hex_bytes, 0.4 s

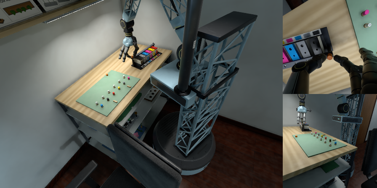R -147 667 1177, 0 100 0, -86 -1 -52, 23, tips 0 -24 176, 30 98 175, 0 22 178, -30 107 171. Base. Camera 1606, -7 70 71, 100 9 0

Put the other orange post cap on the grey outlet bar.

80281F770800800800CEE80080E8008008A67868008008008008657AE800800800
